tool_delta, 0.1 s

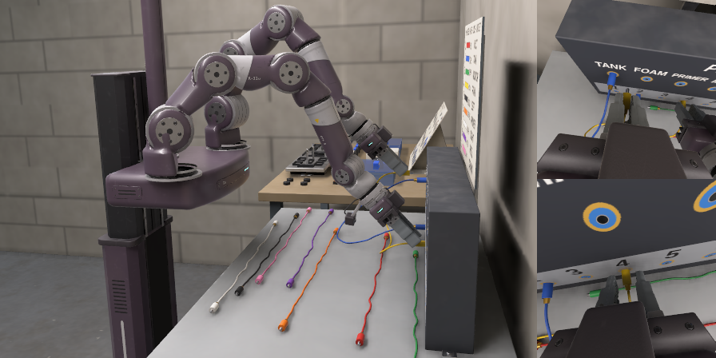R 330 437 1294, 67 72 -19, -26 -1 -96, 29. L 336 303 1462, 70 71 -12, -25 9 -96, 12. Base. Camera 510, -1 21 98, 100 3 0

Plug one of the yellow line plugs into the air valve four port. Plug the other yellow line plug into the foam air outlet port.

R505501458 L489520500500500500488 B500500500
